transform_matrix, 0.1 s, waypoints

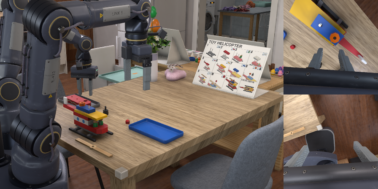R 385 -203 357, 0 0 -100, 0 -100 0, 110. L 411 316 165, 0 0 -100, -78 63 0, 38. Base. Camera -161 -1186 693, 47 82 -32, 87 -50 0
right matrix: 1.000 0.000 -0.002 0.385 0.000 -1.000 -0.001 -0.203 -0.002 0.001 -1.000 0.357; gripper: 0.110
left matrix: -0.631 -0.776 -0.002 0.411 -0.776 0.631 -0.001 0.316 0.002 0.001 -1.000 0.165; gripper: 0.038
base: 0.000 0.000 0.000

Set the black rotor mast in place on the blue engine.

right matrix: 1.000 0.000 -0.001 0.385 0.000 -1.000 -0.001 -0.203 -0.001 0.001 -1.000 0.357
left matrix: -0.075 -0.997 0.000 0.433 -0.997 0.075 0.004 0.331 -0.004 0.000 -1.000 0.165
base: 0.000 0.001 0.000
